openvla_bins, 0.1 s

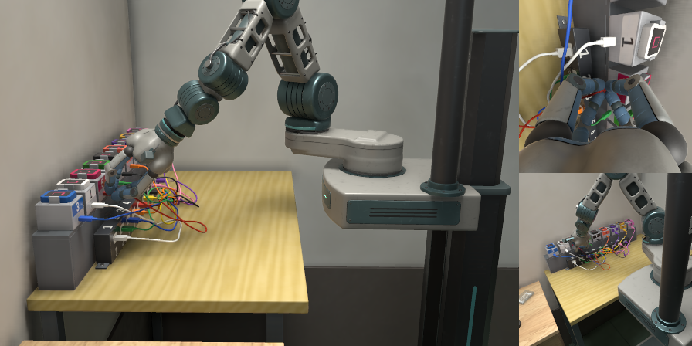R -307 35 1164, -70 68 21, -49 -67 55, 6, tips 0 -14 157, 11 0 156, 0 11 155, -15 0 156. Base. Camera 479, 0 -96 -27

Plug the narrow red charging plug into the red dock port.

130 128 128 128 128 128 0 128 128 128 128 128 128 128 128 128 128 128 128 128 128 128
